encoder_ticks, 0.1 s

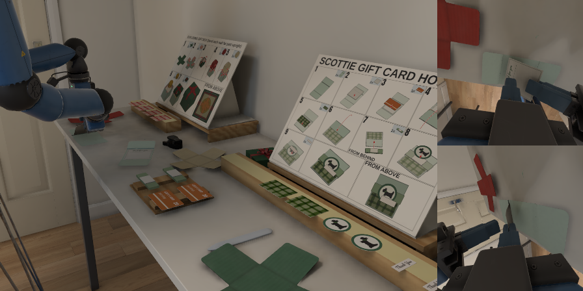R joints -28 4 73 58 -47 14, 452 140 53, 22 82 -53, -14 -51 -85, 0. L joints -4 5 95 0 -99 -11, 464 188 69, 0 0 -100, -26 -97 0, 0. Torso joints 812. Base. Camera -162 -1059 452, 67 65 -35, 70 -72 -1
1726,2096,2882,2702,1515,2206,0,1999,2099,3128,2045,916,1926,0,812,0,0,2048

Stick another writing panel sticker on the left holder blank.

1724,2098,2878,2703,1516,2204,0,1999,2099,3128,2045,916,1926,0,812,0,0,2048
